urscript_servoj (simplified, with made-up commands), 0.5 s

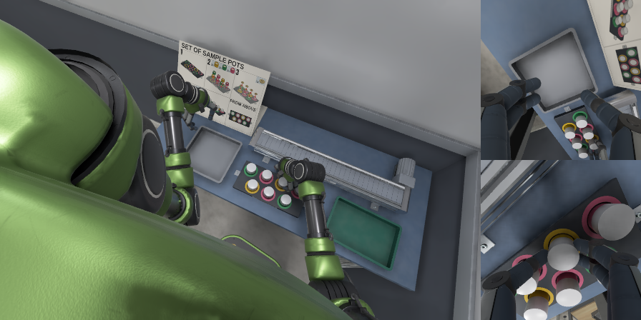R joints -33 4 86 23 -57 141, 446 62 48, -1 -2 -100, -42 -91 2, 31, tips 0 -23 144, 12 24 146, -12 26 146. L joints 40 1 115 36 -96 125, 426 431 203, 0 0 -100, 91 -42 0, 53, tips 0 35 145, 12 -34 147, -12 -35 146. Torso joints 824. Base. Camera 84 35 928, 36 23 -91, 55 -84 0
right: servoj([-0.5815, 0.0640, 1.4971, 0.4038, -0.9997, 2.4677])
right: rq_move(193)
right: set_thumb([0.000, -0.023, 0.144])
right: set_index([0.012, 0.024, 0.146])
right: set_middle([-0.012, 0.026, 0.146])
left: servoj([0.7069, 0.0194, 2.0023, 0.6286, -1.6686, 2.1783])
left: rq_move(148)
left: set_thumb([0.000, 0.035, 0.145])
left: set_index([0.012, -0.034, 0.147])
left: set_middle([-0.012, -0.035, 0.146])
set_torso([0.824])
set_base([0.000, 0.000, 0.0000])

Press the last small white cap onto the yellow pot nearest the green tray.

right: servoj([-0.5796, 0.0580, 1.5266, 0.4001, -1.0234, 2.4768])
right: rq_move(167)
right: set_thumb([0.000, -0.032, 0.145])
right: set_index([0.012, 0.033, 0.146])
right: set_middle([-0.012, 0.035, 0.147])
left: rq_move(147)
left: set_thumb([0.000, 0.036, 0.145])
left: set_index([0.012, -0.035, 0.147])
left: set_middle([-0.012, -0.036, 0.146])
set_base([0.000, 0.000, 0.0003])
